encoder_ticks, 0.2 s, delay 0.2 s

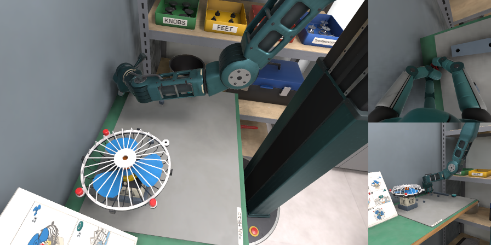R joints 4 15 58 -86 -49 -87, 545 -192 22, 27 -53 -80, -54 61 -58, 12, tips 0 17 128, 13 8 153, -9 5 152. Torso joints 760. Base. Camera 362 426 578, -6 -63 -77, -100 0 8
2095,2223,2708,1071,1486,1060,12,0,17,128,13,8,153,-9,5,152,760,0,0,2048

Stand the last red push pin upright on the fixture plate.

2083,2208,2769,1107,1444,1017,6,0,18,128,11,6,152,-3,2,148,760,0,0,2048
